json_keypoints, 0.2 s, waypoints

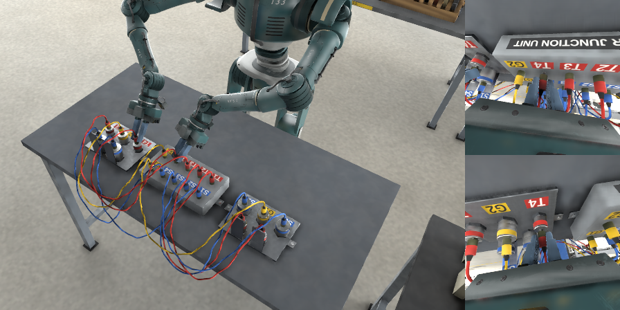R 534 -228 66, 64 7 -77, -12 99 -1, 16. L 530 -46 80, 62 -20 -76, 31 95 0, 16. Base. Camera 1171 571 1069, -57 -35 -74, -55 83 3
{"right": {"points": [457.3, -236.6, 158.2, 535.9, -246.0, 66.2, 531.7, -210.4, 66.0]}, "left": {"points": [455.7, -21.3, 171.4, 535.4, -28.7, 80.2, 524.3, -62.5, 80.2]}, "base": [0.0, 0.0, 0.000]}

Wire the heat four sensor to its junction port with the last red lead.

{"right": {"points": [458.2, -237.3, 146.7, 535.3, -239.0, 54.2, 533.0, -219.2, 54.1]}, "left": {"points": [456.3, -20.9, 159.3, 532.8, -35.0, 67.3, 526.4, -54.4, 67.3]}}
